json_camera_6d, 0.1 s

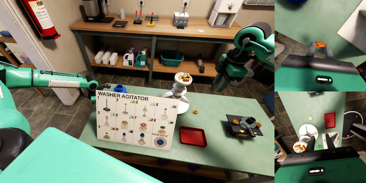R 351 -25 510, 0 68 73, -13 72 -68, 37. L -266 90 821, 0 69 73, 23 71 -67, 33. Base. Camera 698, 0 -68 -73
{"right": {"position": [0.351, -0.025, 0.510], "rotation": [0.991, 0.093, -0.092, -0.130, 0.723, -0.679], "gripper": 0.037}, "left": {"position": [-0.266, 0.090, 0.821], "rotation": [0.974, -0.166, 0.156, 0.228, 0.707, -0.669], "gripper": 0.033}, "base": [0.000, 0.000, 0.000]}

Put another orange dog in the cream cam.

{"right": {"position": [0.351, -0.025, 0.509], "rotation": [0.991, 0.093, -0.091, -0.130, 0.724, -0.677], "gripper": 0.037}, "left": {"position": [-0.238, 0.067, 0.796], "rotation": [0.979, -0.148, 0.138, 0.202, 0.711, -0.674], "gripper": 0.031}, "base": [0.000, 0.000, 0.000]}
